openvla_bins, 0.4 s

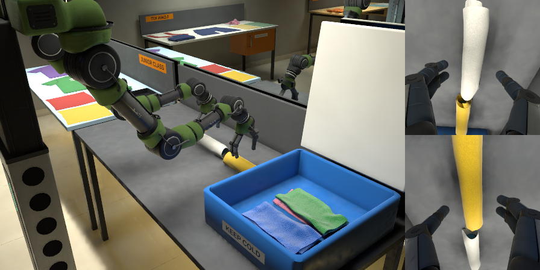R 180 66 1574, 3 91 42, -81 27 -51, 87, tips 0 -52 146, 12 52 147, -12 51 147. L 33 -35 1799, 3 91 42, 82 -27 51, 87, tips 0 53 145, 12 -51 147, -12 -51 147. Base. Camera 1644, -4 -91 -42

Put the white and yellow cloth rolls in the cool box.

130 155 140 128 128 128 177 128 128 128 128 128 128 128 128 128 131 156 141 128 128 128 177 128 128 128 128 128 128 128 128 128 128 128 128
